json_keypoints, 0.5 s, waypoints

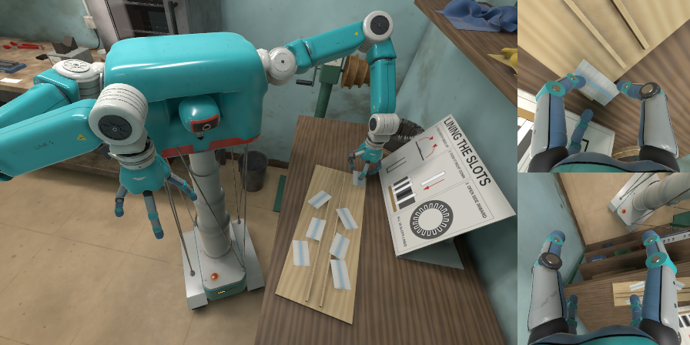R 402 -124 1184, 0 0 -100, 0 100 0, 126, tips 0 -73 123, 72 0 123, 0 72 123, -72 0 123. L 241 569 944, -4 2 -100, -61 -80 1, 53, tips 0 33 123, 42 0 123, 0 -33 123, -100 0 104. Base. Camera 767 -35 1605, -66 24 -71, 31 95 3
{"right": {"points": [401.9, -123.9, 1304.5, 401.5, -197.2, 1184.6, 401.5, -51.1, 1184.3], "thumb": [0.0, -72.6, 123.2], "index": [72.4, 0.0, 123.3], "middle": [0.0, 72.4, 123.3], "ring": [-72.4, 0.0, 123.3]}, "left": {"points": [245.8, 566.5, 1064.1, 219.0, 540.1, 944.5, 263.0, 597.9, 943.9], "thumb": [0.0, 33.0, 123.1], "index": [41.7, 0.0, 123.2], "middle": [0.0, -33.0, 123.3], "ring": [-100.4, 0.0, 104.4]}, "base": [0.0, 0.0, 0.000]}

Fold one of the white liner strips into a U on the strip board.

{"right": {"points": [401.7, -123.6, 1304.6, 401.3, -197.0, 1184.8, 401.2, -50.9, 1184.4], "thumb": [0.0, -72.5, 123.2], "index": [72.3, 0.0, 123.3], "middle": [0.0, 72.3, 123.3], "ring": [-72.3, 0.0, 123.3]}, "left": {"points": [214.1, 589.1, 1037.2, 208.9, 547.8, 919.0, 248.9, 607.9, 918.3], "thumb": [0.0, 32.5, 123.4], "index": [41.8, 0.0, 123.0], "middle": [0.0, -32.6, 123.2], "ring": [-100.9, 0.0, 103.8]}}
